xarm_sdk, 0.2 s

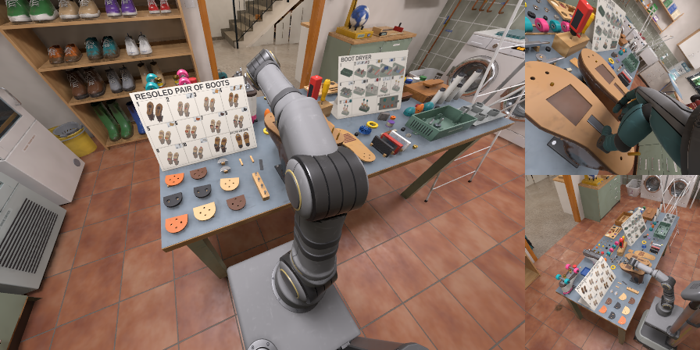R 436 -144 211, 0 0 -100, 0 -100 0, 17, tips 14 19 91, 14 60 91, 5 37 62. Base. Head -22 50. Camera 11 130 552, 60 -24 -77, -37 -93 0
arm.set_servo_cartesian([435.7, -143.9, 211.0, -179.8, -0.1, -0.2])
arm.set_gripper_position(177)
arm.move_thumb(13.6, 18.9, 90.8)
arm.move_index(13.9, 59.9, 91.3)
arm.move_middle(5.3, 36.7, 62.2)
base.move(0.0, 0.0, 0.0)
head.move(-21.9, 50.0)

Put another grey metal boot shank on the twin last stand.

arm.set_servo_cartesian([436.2, -144.2, 212.0, -179.9, 0.0, -0.1])
arm.set_gripper_position(179)
arm.move_thumb(13.7, 18.7, 90.8)
arm.move_index(14.3, 59.4, 91.4)
arm.move_middle(5.4, 36.7, 61.8)
base.move(-0.1, 0.1, 0.0)
head.move(-21.9, 49.9)
